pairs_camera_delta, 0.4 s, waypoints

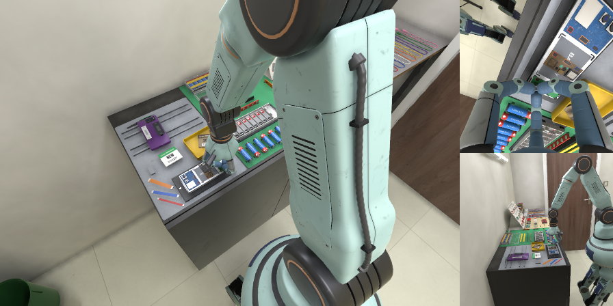R -22 40 717, 0 58 82, -56 -67 48, 4, tips 0 -11 133, 9 5 133, -8 4 133. Camera 643, 0 -57 -82

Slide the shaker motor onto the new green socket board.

position x=+0 y=+3 z=+6 rotation rx=+0.1 ry=+0.1 rz=-0.1 grip=-4 thumb thumb_x=+0 thumb_y=+2 thumb_z=-1 index index_x=-4 index_y=-2 index_z=-2 middle middle_x=+4 middle_y=-2 middle_z=-3
